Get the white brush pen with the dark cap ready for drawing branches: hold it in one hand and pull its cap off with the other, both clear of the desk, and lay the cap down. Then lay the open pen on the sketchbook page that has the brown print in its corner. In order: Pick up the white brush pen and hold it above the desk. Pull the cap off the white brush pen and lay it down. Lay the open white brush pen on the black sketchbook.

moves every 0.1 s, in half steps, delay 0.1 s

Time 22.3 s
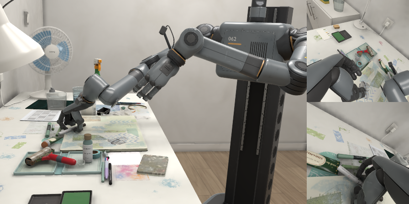C513 R427603543500600500412500547011t517527607i526566609m506544575r487540567e500544606 L493548508448562559537455581030t517476623i526430624m506430625r485430621e615535500

Rt500502500i499495500
Ri500495500
Rt500501500i500495500
Rt500498500i500499500
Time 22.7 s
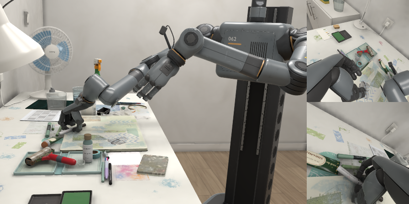C513 R427603543500600500412500547004t517531607i525559609m506544575r487540567e500544606 L493548508448562559537455581030t517476623i526430624m506430625r485430621e615535500

Rt500500499i500498498m500500499r500500499
Rt501503498i500497497m500500497r500500497
Rt501505498i500496497
Rm500500497r500500497
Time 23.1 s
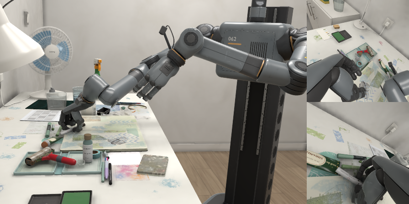C513 R427604543500600500412500547003t517531607i525557608m506544574r487540566e500544606 L493548508448562559537455581030t517476623i526430624m506430625r485430621e615535500

Rt501505499i500495499m500500497r500500497
R500496500m500500497r500500497e495492504
R500488500t501505499m500500497r500500497
R500482500t501506498i500495498m500500497r500500497
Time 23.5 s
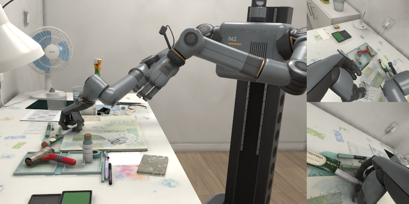C513 R427604543500600500412500547002t517532606i525556608m506544570r487540562e500544607 L493548508448562559537455581030t517476623i526430624m506430625r485430621e615535500

R500480500i500494497m500500497
R500480500t501506498m500500497r500501498
R500478500
R500474500m500500497r500501498
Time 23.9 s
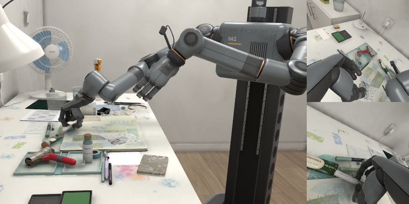C513 R427600543500600500412500547001t517532607i525556608m506544567r487540559e499542608 L493548508448562559537455581030t517476623i526430624m506430625r485430621e615535500

R500468500
R501472498
Rm500501499r500501499
R500498500
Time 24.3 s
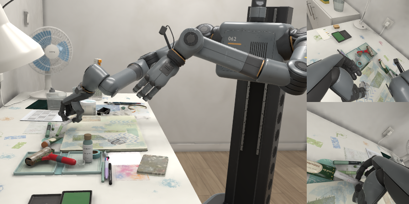C513 R427593543500600500412500547001t516532607i525556608m506544563r487542557e498541609 L493548508448562559537455581030t517476623i526430624m506430625r485430621e615535500

hold
hold
R502482501492502498500
R501464503482504495500
R500450504476508494500
